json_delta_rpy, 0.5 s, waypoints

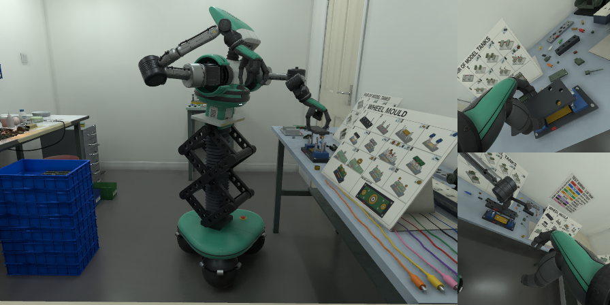R 332 -345 1125, 1 0 -100, 97 26 1, 68, tips 15 5 124, 23 88 125, 6 88 125, -10 40 66, -21 39 59. L 539 -95 927, 2 1 -100, -86 -50 -3, 52, tips 15 -13 124, 23 -80 125, 6 -80 126, -10 -42 56, -22 -42 51. Base. Camera 841 -1438 1164, -47 84 -26, 87 49 2

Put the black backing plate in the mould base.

{"right": {"position": {"x": -1.1, "y": 0.1, "z": 0.5}, "rotation": {"roll": 0.0, "pitch": 0.2, "yaw": 0.5}, "thumb": {"thumb_x": 0.1, "thumb_y": -0.7, "thumb_z": 0.0}, "index": {"index_x": -0.1, "index_y": -0.2, "index_z": 0.0}, "little": {"little_x": 0.0, "little_y": -0.4, "little_z": 0.0}}, "left": {"position": {"x": 5.1, "y": -11.8, "z": -0.1}, "rotation": {"roll": 2.1, "pitch": 0.9, "yaw": 0.0}, "grip": 0.38, "thumb": {"thumb_x": 3.0, "thumb_y": -37.2, "thumb_z": -10.3}, "index": {"index_x": -1.8, "index_y": 20.5, "index_z": -4.0}, "middle": {"middle_x": 0.0, "middle_y": 19.5, "middle_z": -6.5}, "ring": {"ring_x": -0.2, "ring_y": -0.1, "ring_z": -0.1}, "little": {"little_x": 0.7, "little_y": 0.8, "little_z": 0.7}}, "base": {"forward": 0.1, "left": 0.1, "turn_left": 0.0}}
